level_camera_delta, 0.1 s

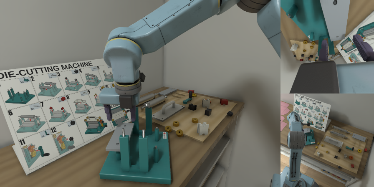R -32 210 418, 3 98 21, -99 0 13, 60. Base. Camera 336, -1 32 95, 100 3 0

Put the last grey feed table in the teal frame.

R512463530503504499500 B500500500
